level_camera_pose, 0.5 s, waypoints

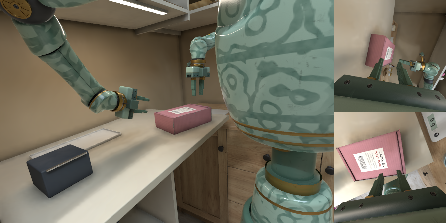R 132 135 838, -9 99 -5, 82 10 57, 36. L -105 141 688, 57 32 76, 27 -94 20, 37. Base. Camera 1145, -2 25 97, 100 10 0
R533534459491599495582510557036 L474535422557532576527406520037 B500500500

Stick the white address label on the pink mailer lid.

R554532462488599492581514557040 L473533420557532576527406520040
